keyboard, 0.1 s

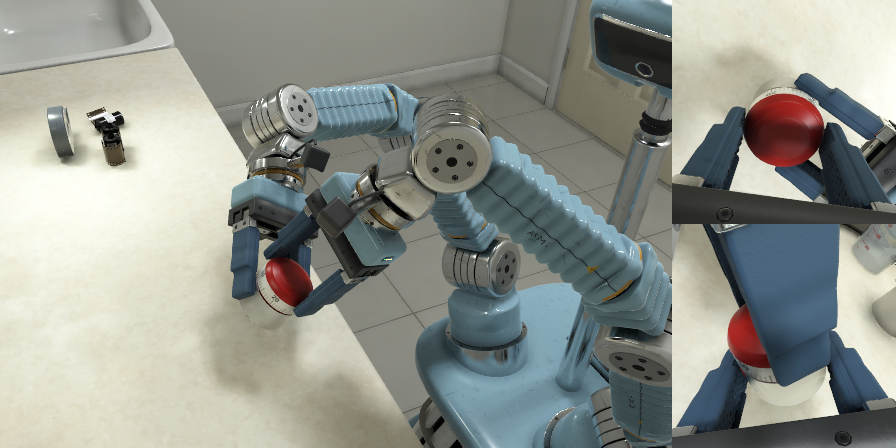R -71 499 520, -1 48 -88, -72 -61 -33, 61. L -43 469 514, -66 75 2, -47 -44 76, 61. Camera 1416, 0 61 79, 100 0 0

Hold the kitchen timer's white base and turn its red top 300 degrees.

R> x10 L> k3 e3 x10
